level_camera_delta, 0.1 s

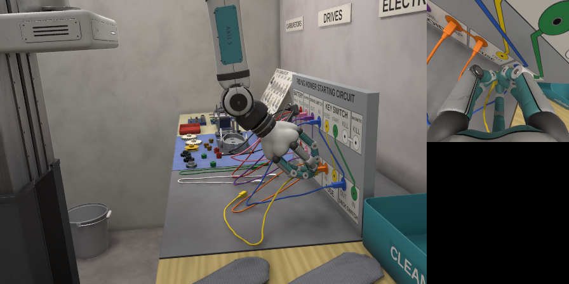R 221 306 859, 69 72 2, -20 22 -96, 5, tips 0 -9 142, 9 -3 141, 5 7 142, -4 13 144, -11 -8 144. Base. Camera 416, -2 25 97, 100 6 0

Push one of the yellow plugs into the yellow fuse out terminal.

R520512505499501499495t500510493i483506487m489485486r510479483l521513483 B500500500
